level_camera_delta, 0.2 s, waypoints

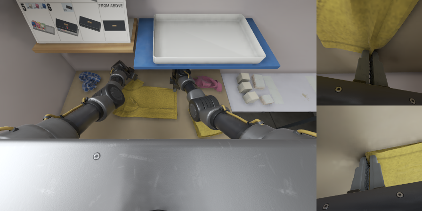R 122 746 497, 0 100 -5, -4 -5 -100, 5. L -177 743 604, 28 88 38, -84 4 55, 4. Base. Head 0 64. Camera 1520, 0 90 44, 100 0 0

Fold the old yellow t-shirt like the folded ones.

R501503500500500500502 L500503500500501500502 B500500500 E500500
